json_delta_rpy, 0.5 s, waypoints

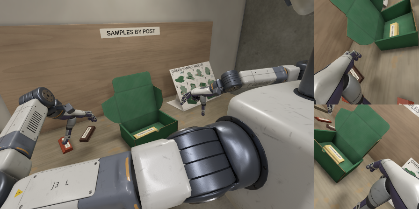R 524 -30 149, 22 18 -96, 77 57 28, 96, tips 15 -12 123, 23 106 124, 6 107 125, -10 40 66, -21 39 60. L 523 495 132, 0 -1 -100, -80 60 0, 96, tips 15 36 106, 21 -130 107, 4 -130 108, -12 -131 104, -30 -124 85. Base. Camera -97 334 508, 87 -25 -43, -30 -95 -5

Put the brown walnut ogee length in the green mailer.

{"right": {"position": {"x": 0.3, "y": -2.1, "z": -0.3}, "rotation": {"roll": 0.1, "pitch": 0.1, "yaw": 0.0}, "thumb": {"thumb_x": 0.1, "thumb_y": 0.6, "thumb_z": 0.2}, "index": {"index_x": -0.1, "index_y": 0.8, "index_z": -0.7}, "middle": {"middle_x": -0.7, "middle_y": 0.5, "middle_z": 0.3}, "ring": {"ring_x": 0.1, "ring_y": 0.2, "ring_z": -0.2}, "little": {"little_x": 0.2, "little_y": 0.0, "little_z": -0.2}}, "left": {"position": {"x": -0.1, "y": -2.1, "z": 1.2}, "rotation": {"roll": 0.1, "pitch": -0.1, "yaw": 0.0}, "thumb": {"thumb_x": 0.0, "thumb_y": -0.2, "thumb_z": 0.1}, "index": {"index_x": -0.1, "index_y": 0.0, "index_z": 0.0}, "middle": {"middle_x": 0.0, "middle_y": -0.5, "middle_z": -0.1}, "ring": {"ring_x": 0.1, "ring_y": -0.4, "ring_z": 0.1}, "little": {"little_x": -0.3, "little_y": -1.0, "little_z": -1.3}}, "base": {"forward": 0.8, "left": 0.5, "turn_left": -0.2}}
